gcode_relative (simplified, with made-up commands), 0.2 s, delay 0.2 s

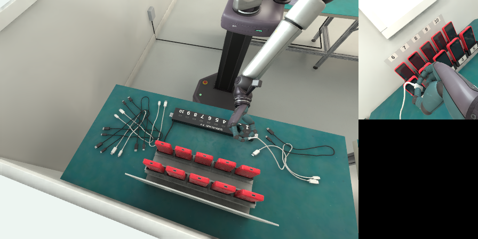R 712 157 162, 65 70 -29, 74 -68 1, 2, tips 17 34 107, 19 57 109, 7 45 63, -10 43 56, -22 42 51. Base. Camera 985 17 754, -41 -21 -89, -35 93 -6

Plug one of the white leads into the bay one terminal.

G91 G1 X9.2 Y4.1 Z10.6 A2.3 B-2.5 C-7.6 S0.0
